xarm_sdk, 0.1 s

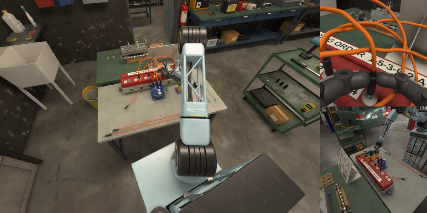R 912 -268 200, 91 23 -34, 27 -96 7, 7, tips 0 -18 158, 30 125 156, 0 13 160, -30 127 155. Base. Camera 5 170 974, 53 -27 -81, -45 -89 0
arm.set_servo_cartesian([911.7, -268.5, 200.0, 167.7, -69.6, 27.5])
arm.set_gripper_position(41)
arm.move_thumb(0.0, -17.6, 157.8)
arm.move_index(30.3, 125.5, 156.0)
arm.move_middle(0.0, 13.0, 159.7)
arm.move_ring(-30.3, 126.7, 155.1)
base.move(0.0, 0.0, 0.0)

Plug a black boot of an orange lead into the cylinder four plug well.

arm.set_servo_cartesian([910.1, -269.1, 190.3, 169.7, -65.1, 25.0])
arm.set_gripper_position(0)
arm.move_thumb(0.0, 1.2, 145.8)
arm.move_index(30.3, 125.2, 156.2)
arm.move_middle(0.0, -18.0, 137.6)
arm.move_ring(-30.3, 126.6, 155.2)
